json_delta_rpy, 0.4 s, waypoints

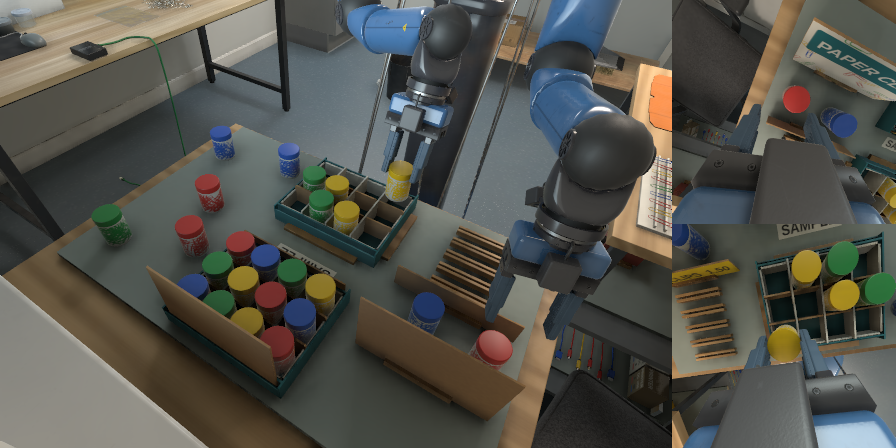R 374 75 121, 34 0 -94, 1 -100 0, 44. L 552 331 114, 29 7 -96, 23 -97 0, 63. Base. Camera 899 249 546, -59 -34 -73, -53 85 4

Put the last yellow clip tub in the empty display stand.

{"right": {"position": {"x": -0.1, "y": 1.2, "z": -34.1}, "grip": 0.43}, "left": {"position": {"x": -0.2, "y": 0.2, "z": 0.0}}, "base": {"forward": 0.0, "left": 0.1, "turn_left": 0.0}}
